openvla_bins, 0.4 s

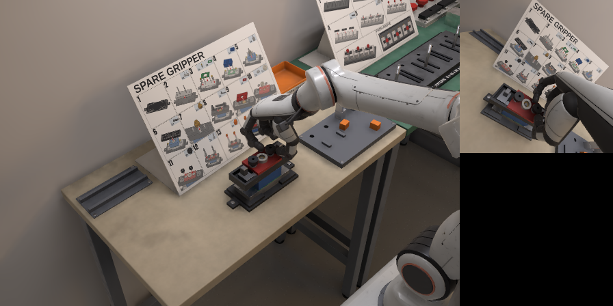R 100 -2 1268, 3 74 67, -66 -49 57, 12, tips 13 42 155, 36 87 157, 9 63 95, -14 59 85, -31 58 76. Base. Camera 942, -4 -74 -67

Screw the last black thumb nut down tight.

128 128 128 128 128 128 0 134 137 126 124 120 126 128 128 129 128 127 130 128 128 129 128 128 128
